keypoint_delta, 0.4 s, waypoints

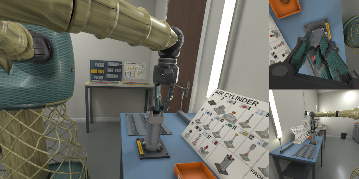R 114 156 440, 0 100 0, -90 0 43, 20. Base. Camera 376, 1 22 97, 100 -6 0

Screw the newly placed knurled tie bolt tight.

R501500500513500495485500507 B500500500
